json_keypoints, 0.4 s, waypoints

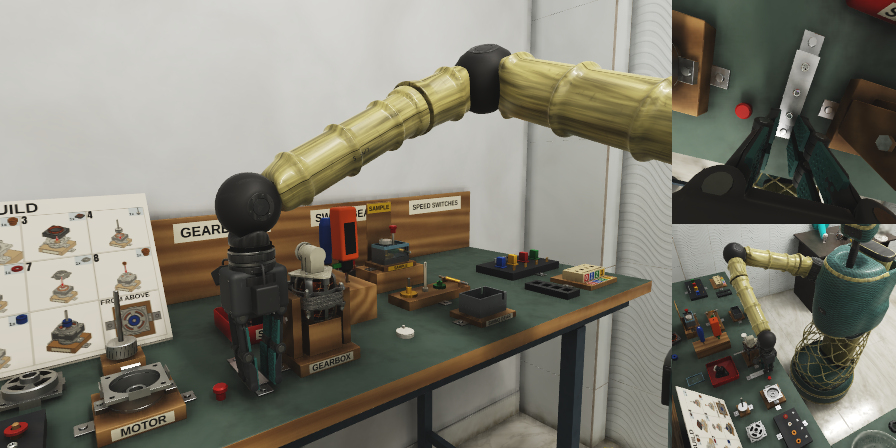R 645 62 32, 0 0 -100, -19 -98 1, 21. Base. Camera 156 366 315, 72 -68 -14, -69 -72 -3
{"arm": {"points": [645.6, 62.4, 152.4, 649.0, 81.9, 32.3, 641.2, 41.9, 32.5]}, "base": [0.0, 0.0, 0.000]}

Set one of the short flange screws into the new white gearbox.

{"arm": {"points": [646.3, 62.4, 144.5, 649.5, 80.6, 24.4, 642.2, 43.2, 24.5]}}
